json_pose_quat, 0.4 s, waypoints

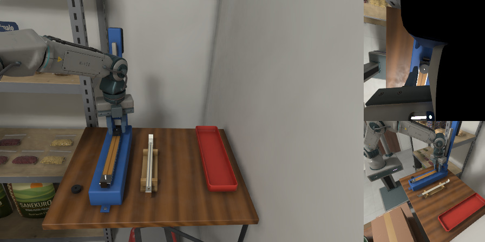R 517 414 91, -2 5 -100, 97 26 0, 32. Base. Camera 636 -307 575, 12 84 -53, 99 -10 7
{"arm": {"position": [0.517, 0.414, 0.091], "rotation": [0.022, -0.609, -0.793, -0.014], "gripper": 0.032}, "base": [0.000, 0.000, 0.000]}

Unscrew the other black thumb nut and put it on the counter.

{"arm": {"position": [0.514, 0.414, 0.090], "rotation": [0.013, -0.891, -0.454, -0.018]}}
